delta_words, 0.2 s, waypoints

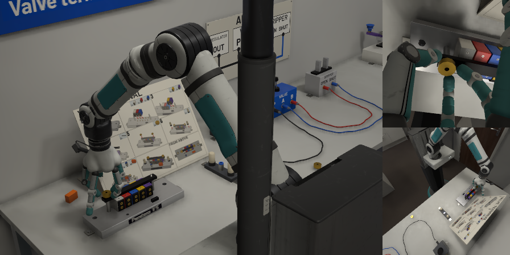R -272 842 1280, 1 100 0, 100 -1 1, 31, tips 0 -23 146, 97 -31 141, 16 17 146, -10 21 146, -100 -32 140. Base. Camera 935, -2 45 89, 100 3 0

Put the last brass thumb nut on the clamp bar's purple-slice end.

R up 4 away 1 open 1t500499500i512496491m498502501r497498501l491497493 B500500500
